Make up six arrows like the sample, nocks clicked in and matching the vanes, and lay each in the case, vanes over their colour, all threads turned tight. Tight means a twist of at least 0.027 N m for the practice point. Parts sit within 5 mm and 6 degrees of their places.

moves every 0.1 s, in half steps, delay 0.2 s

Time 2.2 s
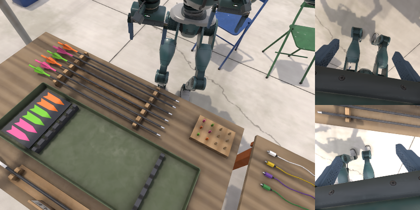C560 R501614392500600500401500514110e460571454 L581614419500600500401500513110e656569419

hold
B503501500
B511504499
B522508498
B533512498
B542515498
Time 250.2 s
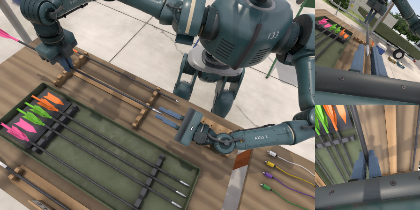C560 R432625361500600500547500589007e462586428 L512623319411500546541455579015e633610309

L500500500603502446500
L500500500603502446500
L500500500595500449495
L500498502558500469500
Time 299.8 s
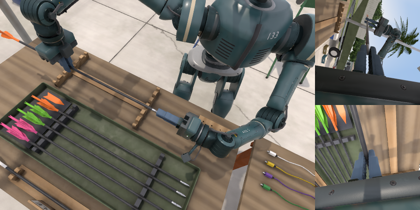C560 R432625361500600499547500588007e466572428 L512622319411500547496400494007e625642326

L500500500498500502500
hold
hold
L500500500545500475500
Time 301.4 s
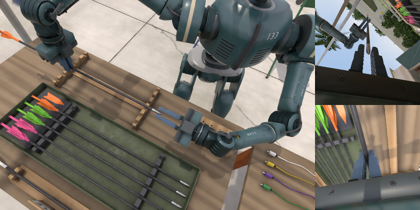C560 R432625361500600500547500588007e466572428 L512622319411500546461555426015e630634318

L500500500603500446500
L500500500601500446500
L500500500603500446500
L500500500603500444500
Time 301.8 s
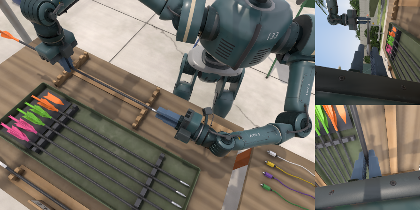C560 R432625361500600500547500588007e466572428 L512622319411500546496600492015e632628315

L500500500601502444500
L500500500603500446500
L500500500603500446500
L500500500603500444500
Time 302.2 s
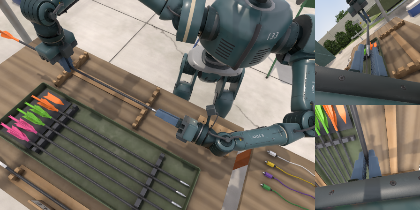C560 R432625361500600500547500588007e466572428 L512622319411500547534569564015e633621312

L500500500603500444500
L502500500603500446500
L502500500603500446500
L500500500603502446500
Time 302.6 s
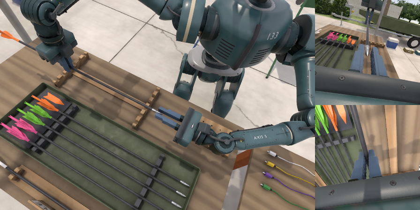C560 R432625361500600500547500588007e466572428 L512622319411500546546487588015e633613310

L498500500603502444500
L500500500601500444500
L500500502601500446500
L500500502603500446500
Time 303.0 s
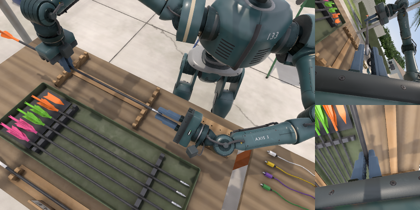C560 R432625361500600500547500588007e466572428 L512622319412500547524414546015e632605309

L500500500595500449495
L500500500560500469500e492474501
L500500500521500489497
hold
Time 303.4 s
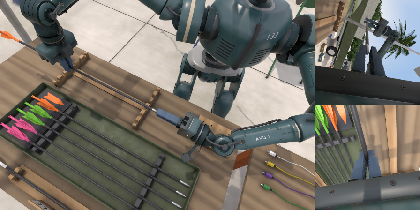C560 R432625361500600500547500588007e466572428 L512622319411500546487404476010e630598309

hold
L500500500498500502497
hold
hold
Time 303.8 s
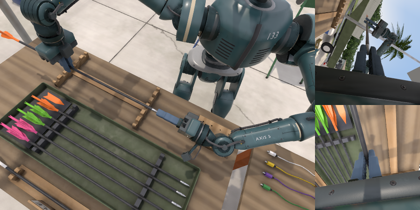C560 R432625361500600500547500588007e466572428 L512622319411500546485405472007e630596309

hold
L500498500457500523500
L500498500414500545500
L500500500401500554500
L500500500399500554500
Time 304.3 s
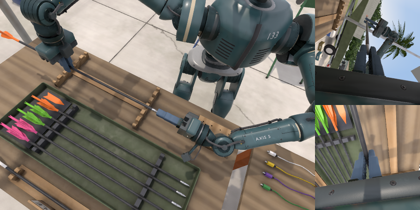C560 R432625361500600500547500588007e466572428 L512622319411500546493401486007e630598309

L498500500399500554500
L498500500399500554500
L500500500399500554500
L500500502401500554500
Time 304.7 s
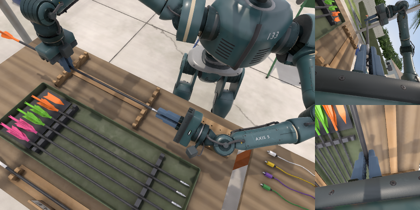C560 R432625361500600499547500588007e466572428 L512622319412500547530424558007e632605309

L500500502401500554500
L498500500399500556500
L498500500399500554500
L500500500399500554500
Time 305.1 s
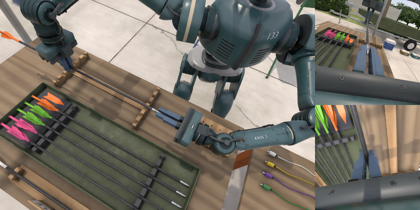C560 R432625361500600500547500588007e466572428 L512622319412500547547502588007e633613310

L500500500401500555500
L498500500401500555500
L498500500399498554500
L498500502399498554500
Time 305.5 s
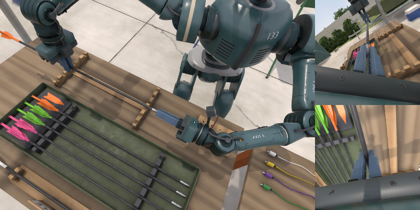C560 R432625361500600500547500588007e466572428 L512622319412500547529578555007e633621312

L500500502401500554500
L500500500399500556500
L498500500399500556500
L498500500399500554500
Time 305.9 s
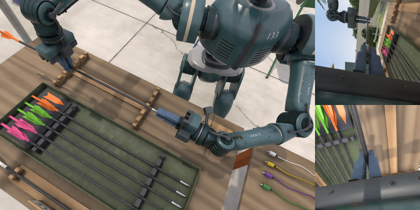C560 R432625361500600500547500588007e466572428 L512622319412500547491598482007e632628315

L498498500399500554500
L500500500399500556500
L498500500399500556500
L498500500399500556500
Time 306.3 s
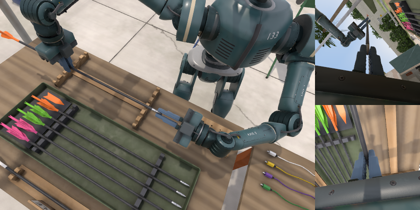C560 R432625361500600499547500588007e466572428 L512622319412501547459546422007e630634319

L498500502401500554500
L498500502399500554500
L500498502399500556500
L500500500407500551500
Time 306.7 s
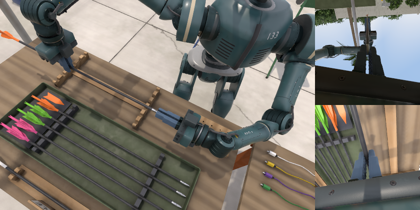C560 R432625361500600499547501588007e466572428 L512622319412500547457462418007e627639323

L498500500442500531500
L498500500479500511500
hold
hold
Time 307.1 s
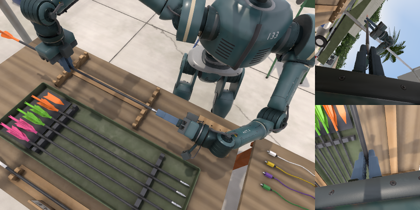C560 R432625361500600499547501588007e466572428 L512622319412500547479410461007e625642325

L500498500500500500513
hold
L500500500
hold
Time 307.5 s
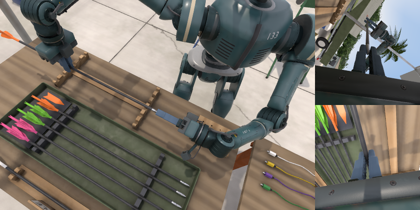C560 R432625361500600500547501588007e466572428 L512622319412500547480410462013e625641325

L506500497
L517500491
L538504482498500498500
L557512475493500493500e556496479
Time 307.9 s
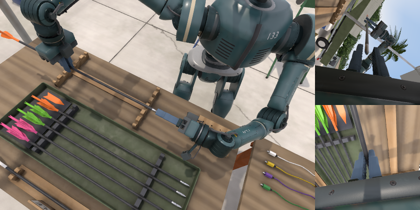C560 R432625361500600500547500588007e466572428 L512622319412500547480410462020e625642325

R500498500500504500500 L572530479478500477500e574478465
R500498500500514500500 L579552490459504458500
R500500500500530500500 L585572497447508443500
R500500500500550500500 L589584499439512432500
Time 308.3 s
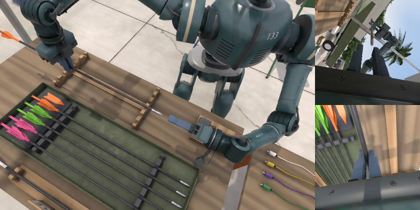C560 R432625361500600500548500588007e466572428 L524626314412512546472409470020e637640321

R500500500500562498500 L593586500436516427500
R500500500500566498500 L597582497440518426500
R500500500502570500500 L599580497442520424500
R500500500502568500500 L597572497448524425500
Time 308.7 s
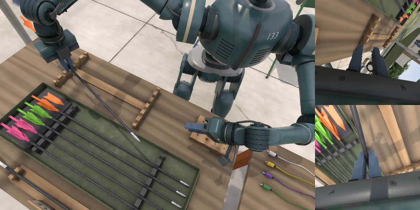C560 R432625361500600500575500566007e466570428 L543643314436569535430429512020e650623311

R500500500500570500500 L582558496458522436500
R500500500500570500500 L556540498473514454500
R500498500500570500500 L533522501486508472500
R500498500500570500500 L512508502494504489500
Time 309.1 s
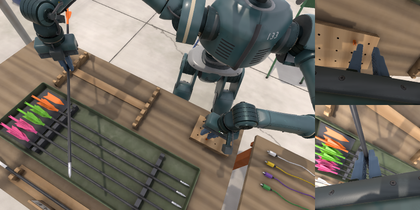C560 R432625361500600500598500518007e467567427 L564659313487599506411486542020e647609308

R500500500500570500500
R500500500500570500500e504490497 L498500500
R500500500500570500500
R500500500500570500500
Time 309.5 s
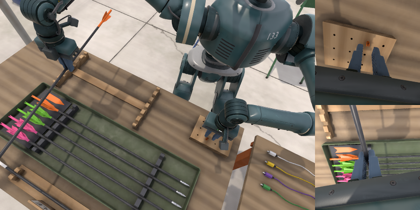C560 R432625361500600500593500464007e468564426 L569661314500600500411500546020e644607307

R500500500500570500500
R500500500500570500500
R500500500500570498500
R500500500500570500500
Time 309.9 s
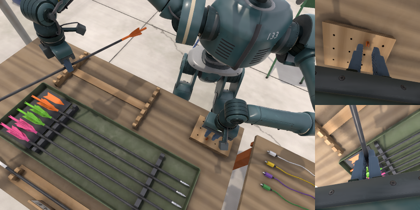C560 R432625361499600500561500421007e470561425 L568661313500600500411500546020e644607307

R500500500502570500500
R500500500502570500500
R498498500500568500500
R500498500500566500500
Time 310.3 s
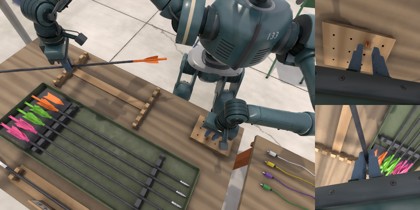C560 R432625361500600500511500401007e472556423 L568661314500600500411500546020e644607307

R500500502500556500500
R500500500500538500500
R500500500500522500500
hold
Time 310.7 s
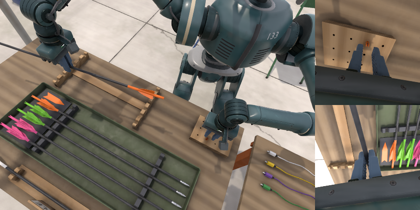C560 R432625361500600500463500407007e474552421 L568661314500600500411500546020e644607307

hold
R500500500500500500500 L500506500
L500512500
L500520500
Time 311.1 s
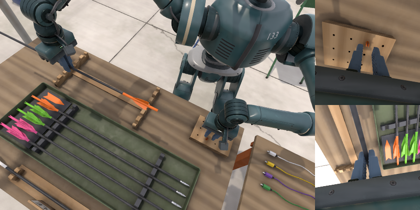C560 R432625361500600500454500411007e474551420 L568661314500600500411500546020e644607307

L500526500
L500528502
L500526502
L500520500
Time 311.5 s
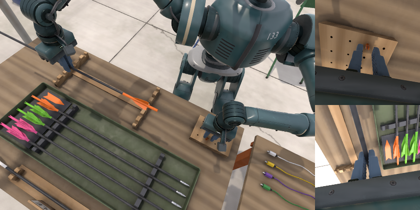C560 R432625361500600500454500411007e474551420 L568666314500600500411500546020e644609308

L500514500
hold
hold
L500500500500500500480
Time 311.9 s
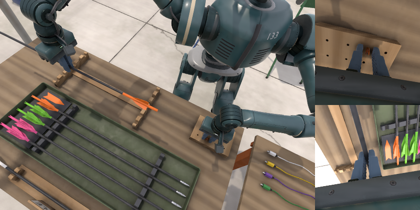C560 R432625361500600500454500411007e474551420 L568670314500600500411500546020e644611308

hold
hold
hold
hold
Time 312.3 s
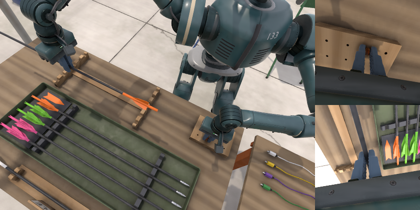C560 R432625361500600500454500411007e474551420 L568670314500600500411500546008e644611308

hold
L500492500
L500482500
L500470500
L498458500502498502500
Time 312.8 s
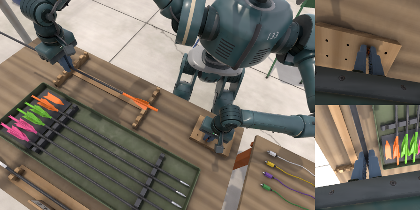C560 R432625361500600500454500411007e474551420 L568670314500600500411500546007e644611308

L488454500507488509500
L476456500515476520500
L462458500525462531500
L451458499532452538500
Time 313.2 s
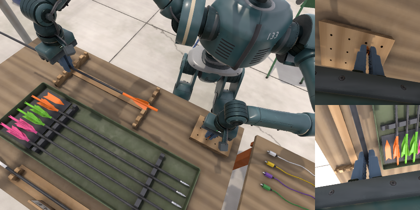C560 R432625361500600500454500411007e474551420 L567661314496600502410496543007e644607307

L447458500538448539500
L445456500544448538500
L445456498550452537500
L447454498554456534500
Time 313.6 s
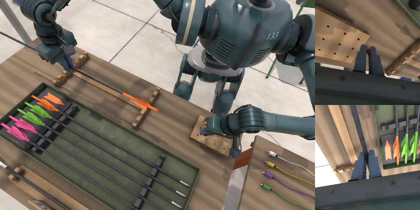C560 R432625361500600500454500411007e474551420 L557652314467592519406465506007e649612308

L449452498559458531500
L449452500561464529500
L449452498565468529500
L451450497569472526500
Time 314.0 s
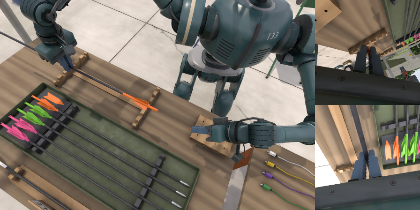C560 R432625361500600500454500411007e474551420 L545641313436568535425451456007e651622311

L453448497570478524500
L453448497568484524500
L453456499562488521500
L454464503553492516500
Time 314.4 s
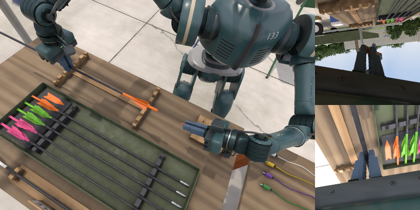C560 R432625361500600500454500411007e474551420 L534630312417531545446472421007e647633316

L453476511534496511500
L454488519515500506500
L464496518504500501500
L475500512
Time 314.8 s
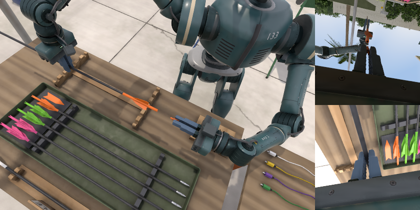C560 R432625361500600500454500411007e474551420 L524622313411502546454499411007e637640321

L489500506
hold
hold
L500500500498500500500
